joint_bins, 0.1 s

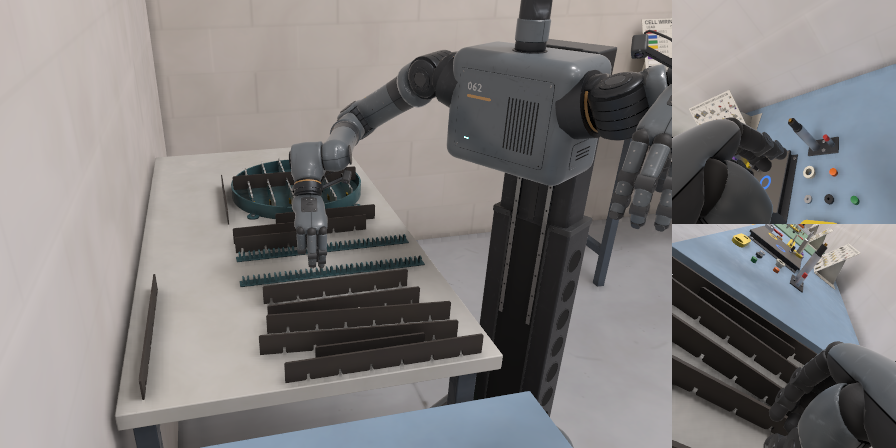R joints -5 59 -16 131 61 -55 -12, 455 -202 109, 5 6 -100, 63 77 8, 11, tips 17 33 123, 25 61 125, 6 60 125, -13 40 66. L joints 69 126 -57 106 -69 64 -171, 469 415 454, 1 1 -100, -100 -9 -1, 96, tips 17 13 122, 29 -106 123, 6 -107 125, -18 -107 121. Torso joints 752. Base. Camera 1161 634 725, -60 -67 -44, -74 67 0

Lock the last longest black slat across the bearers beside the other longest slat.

142 118 115 124 121 123 132 29 128 128 128 128 128 128 128 128 128 128 128 128 128 128 128 128 128 128 128 255 128 128 128 128 128 128 128 128 128 128 128 128 128 128 128 128
